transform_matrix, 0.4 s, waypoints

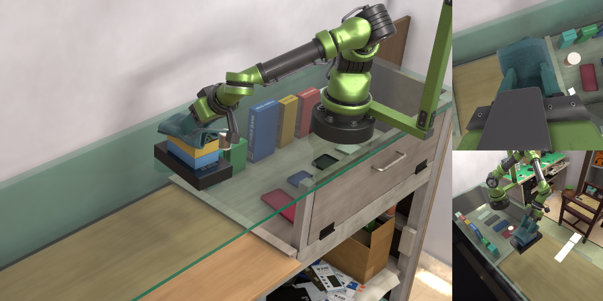R 432 -120 124, -7 -64 -76, -99 11 0, 48. Camera 1499 947 1014, -63 -57 -54, -70 72 6
matrix: -0.082 -0.994 -0.070 0.432 -0.759 0.108 -0.642 -0.120 0.645 0.000 -0.764 0.124; gripper: 0.048

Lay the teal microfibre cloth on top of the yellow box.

matrix: -0.080 -0.994 -0.069 0.433 -0.760 0.106 -0.641 -0.120 0.645 0.001 -0.764 0.124; gripper: 0.056
